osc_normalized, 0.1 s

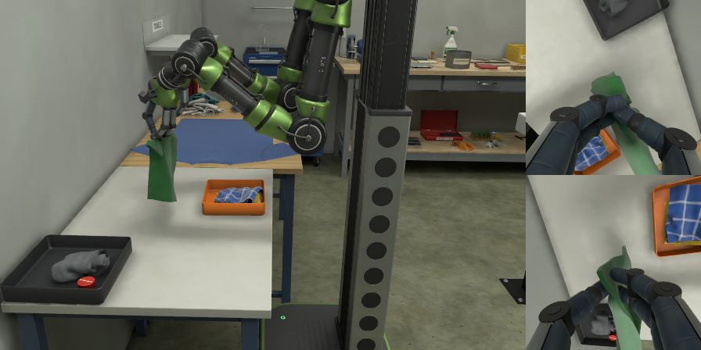R 519 -12 313, 16 2 -99, -98 8 -16, 0, tips 0 -7 146, 12 5 147, -12 6 148. L 519 202 309, 20 -2 -98, 81 -56 18, 0, tips 0 9 142, 12 4 143, -12 -3 147. Base. Camera 240 1437 686, 0 -93 -37, -100 0 1

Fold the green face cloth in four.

[-0.004, 0.003, 0.005, 0.000, 0.000, 0.000, 1.00, 0.000, 0.000, 0.000, 0.000, 0.000, 0.000, 0.000, 0.000, 0.000, -0.005, 0.003, 0.005, -0.003, -0.005, 0.011, 1.00, 0.000, 0.000, 0.000, 0.000, 0.000, 0.000, 0.000, 0.000, 0.000, 0.000, 0.000, 0.000]
